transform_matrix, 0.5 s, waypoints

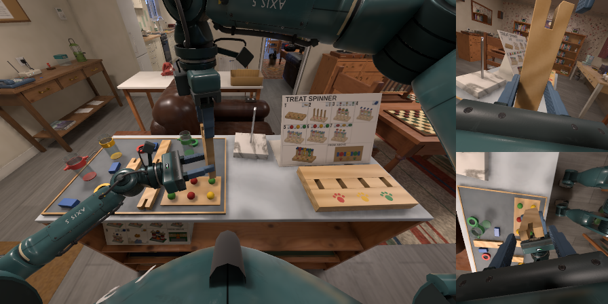R 416 52 1159, 1 0 -100, -94 -35 -1, 60. L 417 57 1033, 33 -94 3, -94 -33 0, 43. Base. Camera 113 0 1348, 74 0 -67, 0 -100 0
right matrix: 0.346 -0.938 0.011 0.416 -0.938 -0.346 0.002 0.052 0.002 -0.011 -1.000 1.159; gripper: 0.060
left matrix: -0.012 -0.944 0.330 0.417 0.023 -0.330 -0.944 0.057 1.000 -0.004 0.026 1.033; gripper: 0.043
base: 0.000 0.000 0.000

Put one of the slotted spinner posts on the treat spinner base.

right matrix: 0.347 -0.938 0.012 0.416 -0.938 -0.347 0.001 0.053 0.003 -0.011 -1.000 1.111
left matrix: -0.012 -0.944 0.329 0.417 0.024 -0.330 -0.944 0.057 1.000 -0.003 0.026 1.033; gripper: 0.033
